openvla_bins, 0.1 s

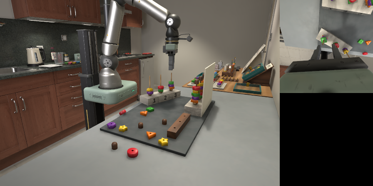R 168 -137 937, 2 96 29, -31 28 -91, 37. Base. Camera 314, -2 -96 -28

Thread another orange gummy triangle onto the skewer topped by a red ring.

123 123 112 127 137 131 93 128 128 128
